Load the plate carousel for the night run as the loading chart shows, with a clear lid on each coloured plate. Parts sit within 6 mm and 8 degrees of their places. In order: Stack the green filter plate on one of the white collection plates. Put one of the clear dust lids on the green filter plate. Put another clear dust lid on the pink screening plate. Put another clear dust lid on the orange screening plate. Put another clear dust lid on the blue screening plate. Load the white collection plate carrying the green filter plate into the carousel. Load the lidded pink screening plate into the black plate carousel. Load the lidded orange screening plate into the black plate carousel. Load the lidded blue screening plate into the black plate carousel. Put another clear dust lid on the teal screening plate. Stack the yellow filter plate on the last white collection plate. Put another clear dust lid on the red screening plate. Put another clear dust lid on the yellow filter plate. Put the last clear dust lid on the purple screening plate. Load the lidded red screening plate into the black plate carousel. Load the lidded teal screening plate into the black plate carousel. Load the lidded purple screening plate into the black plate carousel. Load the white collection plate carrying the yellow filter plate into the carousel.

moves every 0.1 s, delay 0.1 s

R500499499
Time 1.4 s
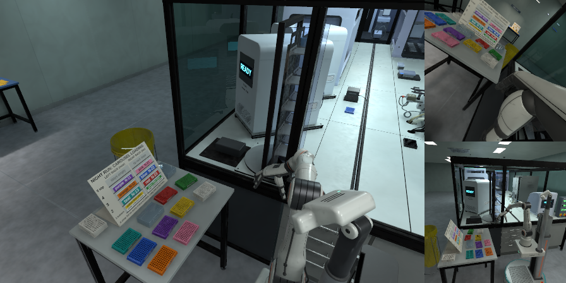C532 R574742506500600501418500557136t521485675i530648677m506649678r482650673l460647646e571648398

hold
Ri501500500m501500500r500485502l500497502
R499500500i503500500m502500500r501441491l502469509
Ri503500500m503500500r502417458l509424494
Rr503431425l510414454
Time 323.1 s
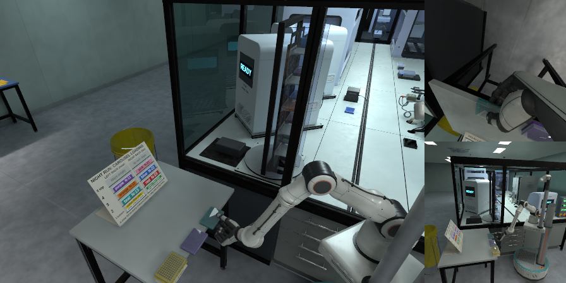C532 R503772481438500579500600500019t521545677i533585679m509586678r486557594l470555585e592650422

Rt500504500i500499499m500494499
Rt500499500m500495500
Rt500503499i500498499m500500499
Rt501512496i499493498m500496497r500500497l501501498
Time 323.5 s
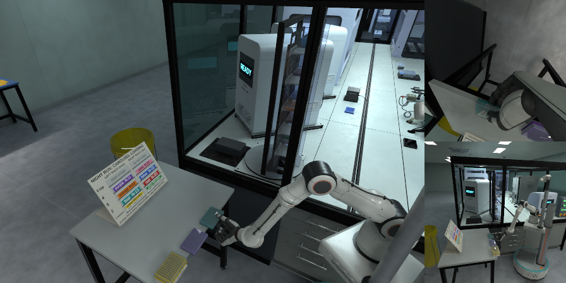C532 R503772481438500579500600500015t521546677i533583678m509581679r486557594l470555585e592650422

Rt502522493i498489497m499492495r500500496l501501496
Rt503527491i497486496m499488495r500500496
Rr500500496l501501496
Ri498486495r500500496l501501496
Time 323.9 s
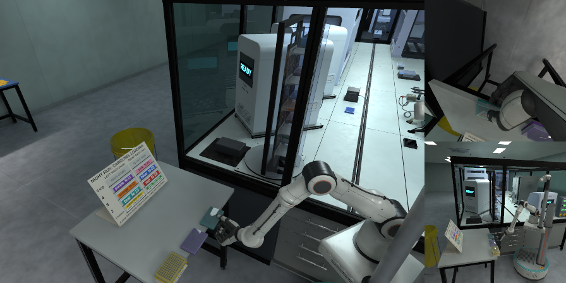C532 R503772481438500579500600500010t521549676i533581678m508582677r486557590l470556581e592650422

Rr500501496
Rr500501496l500501497
Rr500501496l500501497
hold
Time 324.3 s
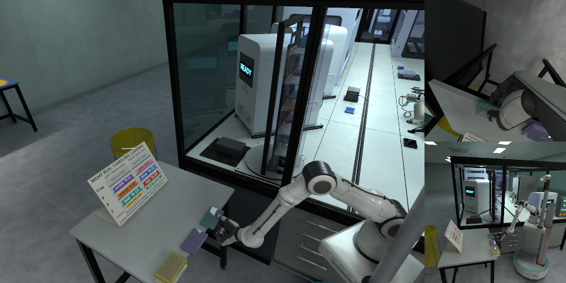C532 R503772481438500579500600500010t521549676i534581678m509581677r486558585l470558577e592650422

Rr500501496l500501497
R502494500
R503486499
R506476498500499500500r499502499l500501499
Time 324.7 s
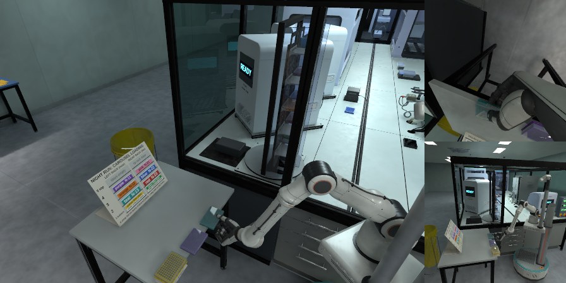C532 R504770481438500579500600500010t521549676i534581678m509582678r486559580l469559573e593648422

R511466499
R517457501500498501500
R523450504500497501500
R528447508501497500500
